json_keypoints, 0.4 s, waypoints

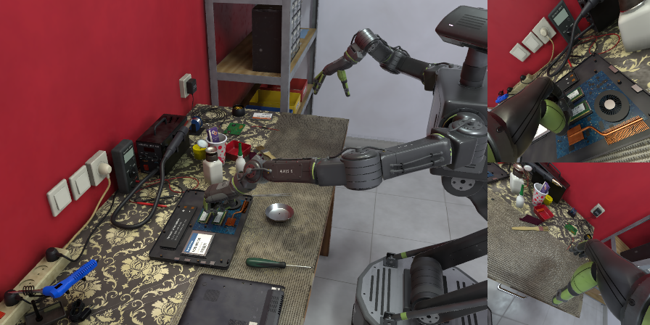R 440 -226 218, 0 0 -100, 100 0 0, 96, tips 15 -12 123, 21 106 124, 4 106 125, -13 107 122, -28 104 102. L 703 347 30, 16 2 -99, -98 -6 -16, 0, tips 21 -44 80, 17 -49 125, 6 -44 74, -10 -40 66, -23 -39 60. Camera 285 1382 880, 26 -82 -52, -96 -29 -2
{"right": {"points": [440.3, -225.5, 338.5, 381.9, -225.6, 218.7, 497.9, -225.6, 218.3], "thumb": [15.0, -12.0, 123.1], "index": [21.1, 105.7, 124.2], "middle": [4.0, 106.3, 125.3], "ring": [-12.5, 106.7, 121.6], "little": [-28.1, 104.4, 102.2]}, "left": {"points": [683.4, 345.0, 148.0, 693.1, 346.3, 28.0, 712.8, 347.5, 31.2], "thumb": [21.4, -44.1, 80.2], "index": [17.0, -49.4, 124.7], "middle": [6.1, -44.0, 74.1], "ring": [-10.1, -39.9, 65.9], "little": [-22.6, -39.0, 59.9]}}

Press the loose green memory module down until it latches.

{"right": {"points": [439.3, -225.3, 339.0, 381.0, -225.5, 219.1, 497.0, -225.5, 218.9]}, "left": {"points": [673.6, 363.0, 167.9, 683.5, 364.3, 47.9, 703.2, 365.6, 51.2], "thumb": [21.4, -44.2, 80.3], "index": [17.0, -48.1, 124.7], "middle": [6.0, -43.3, 74.9], "ring": [-10.2, -39.9, 65.8], "little": [-22.0, -38.6, 60.2]}}
